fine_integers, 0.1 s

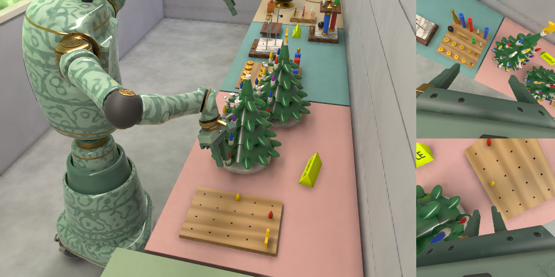R 501 -359 125, 26 -17 -95, -57 -82 -1, 26. L 599 278 404, 50 -4 -87, -6 -100 1, 110. Base. Camera 399 -1304 901, 5 81 -59, 100 -6 -1
50056,-35857,12475,28791,-9119,4588,2615,59873,27817,40406,30103,-889,8054,11000,0,0,0

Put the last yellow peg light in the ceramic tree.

52443,-39737,10016,29184,-8144,4769,2615,59892,27832,40385,30107,-885,8049,11000,-1,3,0
